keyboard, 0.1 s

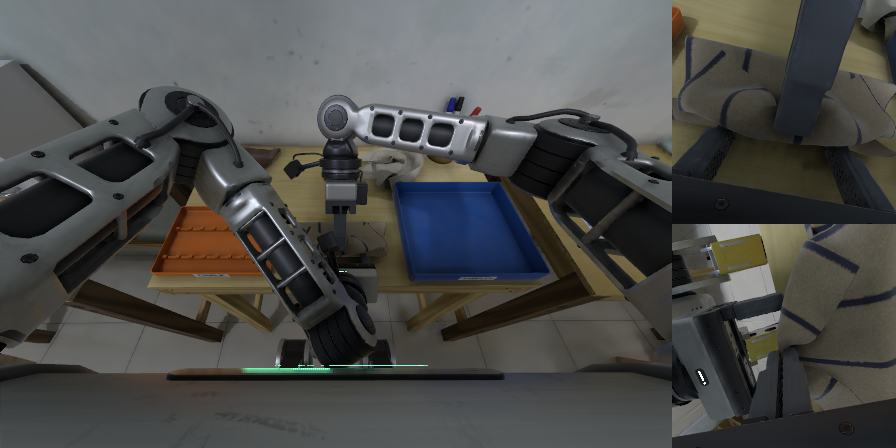R 7 365 202, 0 80 -60, 0 60 80, 2. L 9 416 198, 1 64 77, 100 0 -1, 80. Base. Head 0 56. Camera 441, 0 83 56, 100 0 0

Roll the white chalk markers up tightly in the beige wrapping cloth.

R> f4 s2 k1 x2
